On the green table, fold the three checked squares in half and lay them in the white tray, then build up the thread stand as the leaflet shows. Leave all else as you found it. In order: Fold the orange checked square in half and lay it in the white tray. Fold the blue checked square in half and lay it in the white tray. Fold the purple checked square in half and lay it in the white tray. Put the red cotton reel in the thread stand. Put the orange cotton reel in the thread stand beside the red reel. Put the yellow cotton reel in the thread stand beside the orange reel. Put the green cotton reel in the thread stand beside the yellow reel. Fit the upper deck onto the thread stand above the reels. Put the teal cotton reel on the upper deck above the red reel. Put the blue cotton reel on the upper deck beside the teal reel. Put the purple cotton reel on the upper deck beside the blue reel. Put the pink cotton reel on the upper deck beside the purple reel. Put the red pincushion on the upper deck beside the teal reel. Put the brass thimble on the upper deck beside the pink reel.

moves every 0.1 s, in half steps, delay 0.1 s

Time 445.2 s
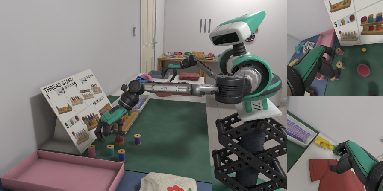C518 R546594648462591513414460530047t514516624i521578625m504578625r487578622l472580610e655602662 L468608445500600500593500536045t515483624i524423625m507423625r490460566l479461560e576556438

L499502498
hold
hold
L502510499
L502522499498500501500
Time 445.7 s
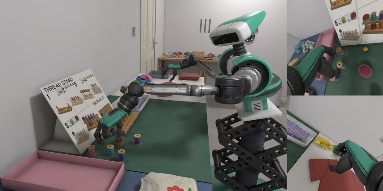C518 R546594648462591513414460530047t514516624i521578625m504578625r487578622l472580610e655602662 L468609444500600500593500536045t515483624i524423625m507423625r490460566l479461560e575556438

L502530499t501495500i500502500m500502500r500500499l500500499
L500528500t500499500r500500499l500501500
L500528500t501496500i500502500l500500499
L500526500t500501500r500500501l500500501
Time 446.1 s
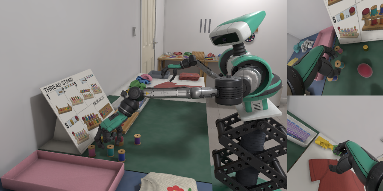C518 R546594648462591513414460530047t514516624i521578625m504578625r487578622l472580610e655602662 L468614444500600499593501536041t515481624i524424625m507424625r490460566l479461559e575557438

L500518500
hold
hold
hold
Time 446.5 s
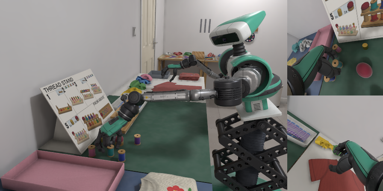C518 R546594648462591513414460530047t514516624i521578625m504578625r487578622l472580610e655602662 L468618444500600499593501536042t515481624i524425625m507425625r490460567l478461560e575558439

Lt500496500i500505500m500504500
hold
Lt500496500i500505500m500504500
Lt500497500i500505500m500504500
Lt500497500i500505500m500504500
